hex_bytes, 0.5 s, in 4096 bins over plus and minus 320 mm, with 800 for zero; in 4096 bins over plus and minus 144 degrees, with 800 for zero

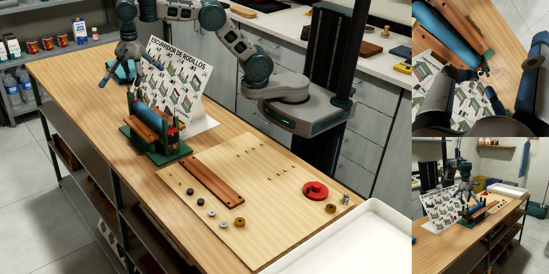R -271 664 1350, -1 100 0, -60 -1 80, 35, tips 0 -27 157, 124 0 138, 0 27 157, -123 0 139. Base. Camera 875, 0 56 83, 100 0 0

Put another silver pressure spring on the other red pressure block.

71A5866D97D886076CC8D800800800800800800800800800800800800800800800
